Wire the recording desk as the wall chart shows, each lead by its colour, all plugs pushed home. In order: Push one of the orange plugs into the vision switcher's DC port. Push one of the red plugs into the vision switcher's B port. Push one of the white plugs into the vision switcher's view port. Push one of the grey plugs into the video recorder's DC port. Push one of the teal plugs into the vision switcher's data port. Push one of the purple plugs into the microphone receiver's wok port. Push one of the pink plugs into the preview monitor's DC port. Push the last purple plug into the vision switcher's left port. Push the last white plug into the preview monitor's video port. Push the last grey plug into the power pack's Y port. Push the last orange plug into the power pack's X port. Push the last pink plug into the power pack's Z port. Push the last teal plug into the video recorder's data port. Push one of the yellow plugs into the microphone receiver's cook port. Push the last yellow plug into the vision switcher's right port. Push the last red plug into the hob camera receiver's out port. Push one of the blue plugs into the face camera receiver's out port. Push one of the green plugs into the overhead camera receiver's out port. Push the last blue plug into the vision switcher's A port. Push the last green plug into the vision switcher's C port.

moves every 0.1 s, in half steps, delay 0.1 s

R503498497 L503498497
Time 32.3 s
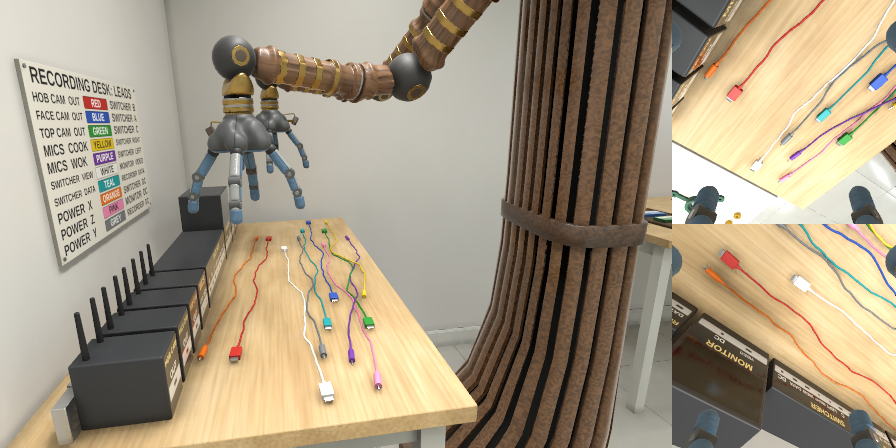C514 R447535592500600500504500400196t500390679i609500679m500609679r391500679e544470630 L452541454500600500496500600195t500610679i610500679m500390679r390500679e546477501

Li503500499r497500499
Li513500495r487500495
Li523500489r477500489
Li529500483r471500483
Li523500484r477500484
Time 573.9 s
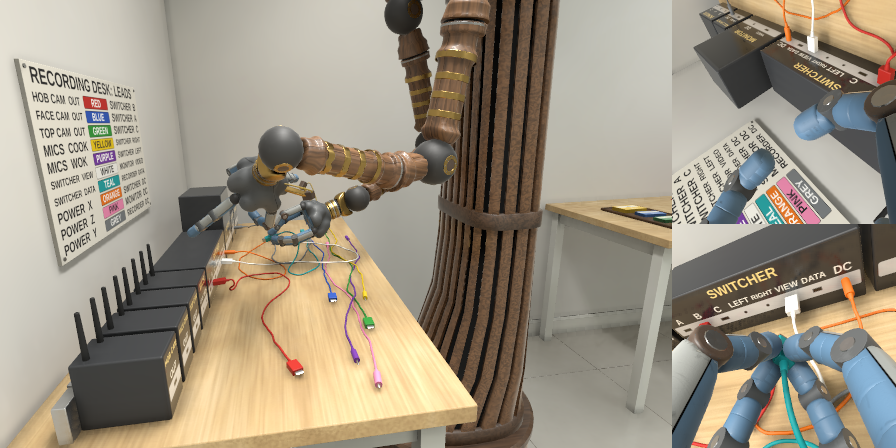C514 R453583541410532472519589541013t500484679i513500677m499517679r486499678e589524627 L444549485458549576553582477030t500524663i646500657m500475663r356500659e558526492

R538478502464494495500 L508512515527522512500e447486504
R538476502464494495500 L517524521526522514500
R536476503464494495500 L528534530524522516500
R536476503467494493500 L539546536524520518500
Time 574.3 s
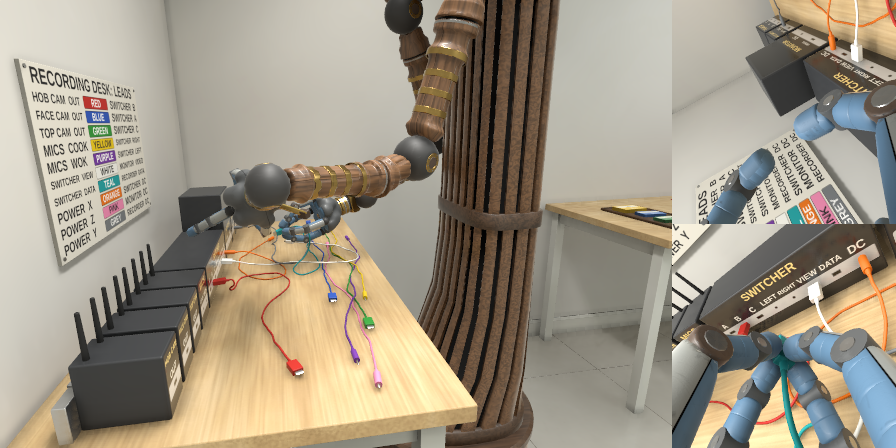C514 R461579541412527461522596516013t500484679i513500677m499517679r486499678e595521634 L446550489468527591540591487030t500524663i646500657m500475663r356500659e548524493

R534472503467492491500 L550552544523518520500e507502491
R532472503467490491500 L561558550521516519500e524506487
R530472502467490489500 L567560554519514521500e532508487
R526470502468488487500 L566554560517510521500
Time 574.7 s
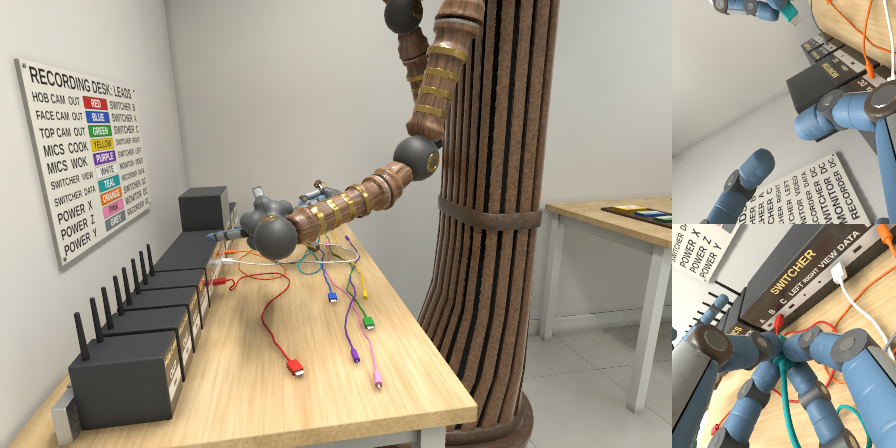C514 R469573541416521450528596494013t500484679i513500677m499517679r486499678e594518647 L456561499479506598525597499030t500524663i646500657m500475663r356500659e549524491

R520472499470488487500 L557544563513506518500
R501482490479492493500 L532524571508504511500
R485496482490496497500 L505504574
R484500484i496500498m501492496r505501497 L495496560
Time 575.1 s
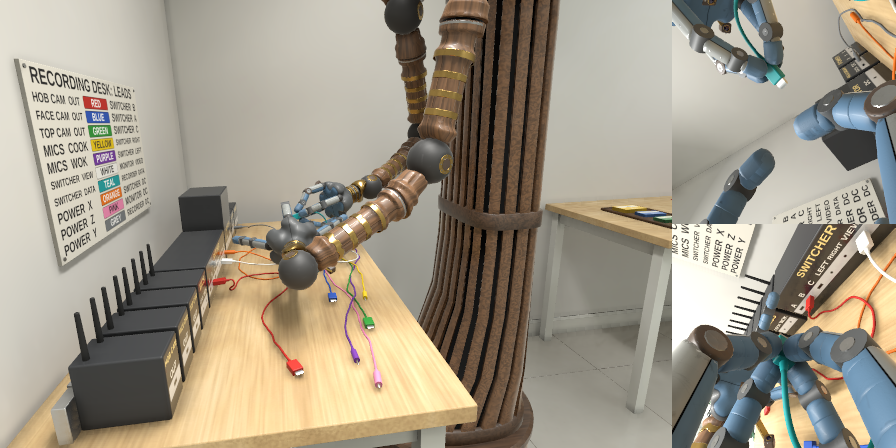C514 R472568540422517440537590477013t500484679i513500677m499517679r486499678e586516659 L468570513484493599512599509030t500524663i646500657m500475663r356500659e557526491

Rt500504498i497500499m501493497r504501498 L496496540
L499496518
Ri497500498
hold
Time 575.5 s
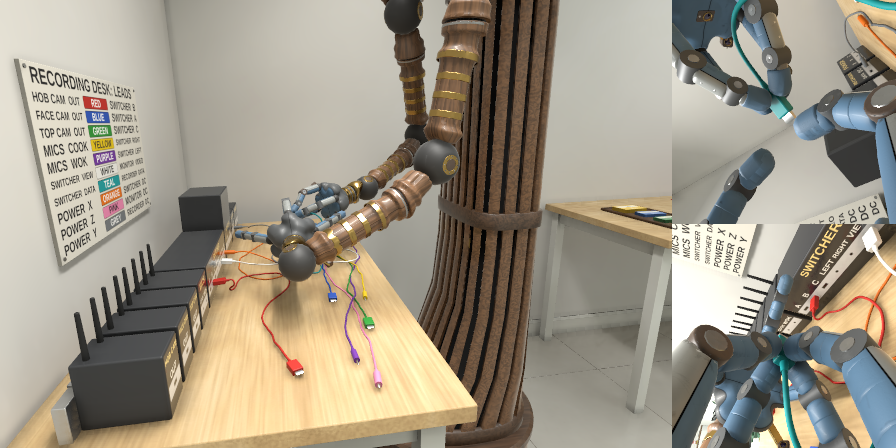C514 R470568538423517439538589476014t500484679i513500678m499517679r486500678e584517657 L466569522485493599512599509030t500524663i646500657m500475663r356500659e561527492

hold
R502500500
hold
hold
L502500498
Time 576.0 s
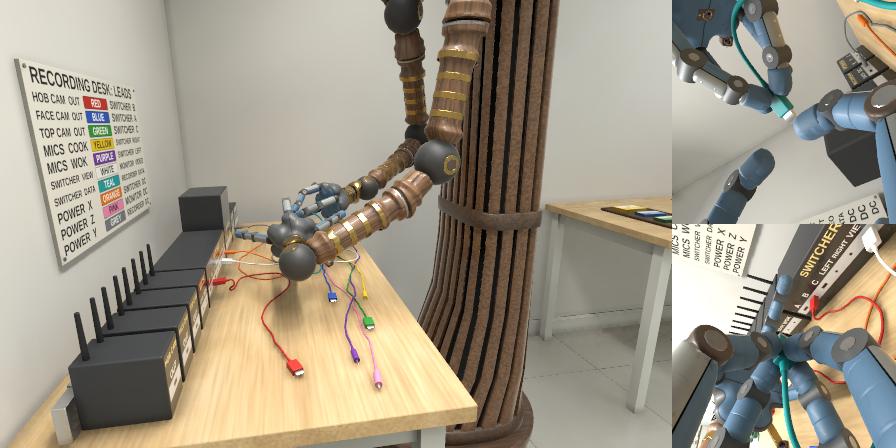C514 R470568538423517439538589476014t500484679i513500677m499517679r486500678e584517657 L466569522485493599512599509030t500524663i646500657m500475663r356500659e561527492

R502500500
hold
hold
L499496508492502497500
